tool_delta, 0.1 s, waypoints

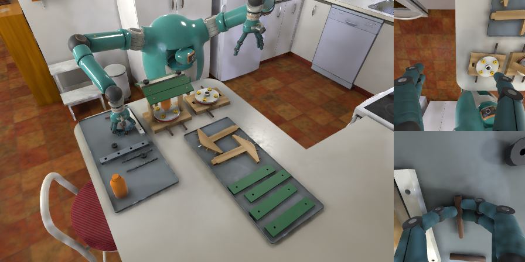R -363 870 904, 0 100 0, -86 0 -51, 5, tips 0 -12 128, 12 10 129, -12 10 129. L 251 558 1167, 0 100 0, -88 0 -48, 126, tips 0 75 145, 12 -74 147, -12 -74 147. Base. Camera 874, 0 69 72, 100 0 0

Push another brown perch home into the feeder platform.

R500500500500500500495t500515489i500485492m500486492 L500500500t500500500m500500500 B500500500
